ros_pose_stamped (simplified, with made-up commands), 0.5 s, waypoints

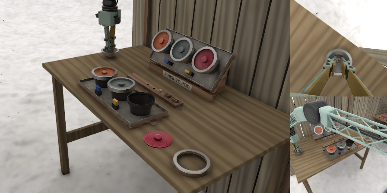R 1019 419 44, 0 0 -100, 88 47 0, 19. Base. Camera 106 -1147 679, 54 70 -46, 81 -59 5
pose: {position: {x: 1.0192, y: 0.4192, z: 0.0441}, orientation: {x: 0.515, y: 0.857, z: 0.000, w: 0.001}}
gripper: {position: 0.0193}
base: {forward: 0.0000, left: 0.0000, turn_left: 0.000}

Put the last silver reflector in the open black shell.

pose: {position: {x: 0.9514, y: 0.3921, z: 0.1122}, orientation: {x: 0.515, y: 0.857, z: -0.002, w: 0.000}}
gripper: {position: 0.0000}
base: {forward: -0.0002, left: 0.0000, turn_left: 0.000}
